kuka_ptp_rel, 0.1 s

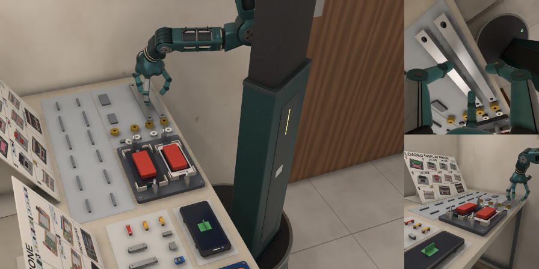R joints -39 -20 108 -29 -60 -130, 290 109 30, 0 0 -100, -100 5 0, 74, tips 0 -48 152, 33 19 150, -42 24 152. Torso joints 825. Base. Camera -661 1200 1030, 43 -64 -63, -82 -58 3

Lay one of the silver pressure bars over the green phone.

GRIP(54.1)
SET_thumb({thumb_x 0.0, thumb_y 3.3, thumb_z -3.9})
SET_index({index_x -3.0, index_y -2.0, index_z -2.3})
SET_middle({middle_x 2.7, middle_y -1.7, middle_z -3.9})
